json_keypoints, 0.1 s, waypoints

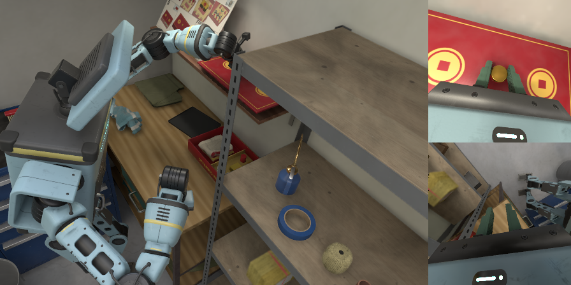R 353 -210 275, 0 0 -100, -100 -8 0, 26. L 657 313 533, 61 34 -71, 49 -87 1, 32. Base. Camera 354 -795 1182, 12 72 -68, 99 -9 9
{"right": {"points": [353.1, -210.0, 394.8, 376.1, -208.5, 274.8, 330.2, -212.2, 274.8]}, "left": {"points": [582.9, 271.8, 617.9, 669.5, 289.8, 532.7, 643.8, 335.5, 532.4]}, "base": [0.0, 0.0, 0.000]}

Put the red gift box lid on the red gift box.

{"right": {"points": [352.1, -210.0, 394.9, 375.0, -208.2, 274.9, 329.1, -211.9, 274.9]}, "left": {"points": [520.2, 243.0, 620.2, 598.8, 276.7, 535.4, 588.8, 294.0, 535.4]}, "base": [-0.2, 0.1, 0.000]}
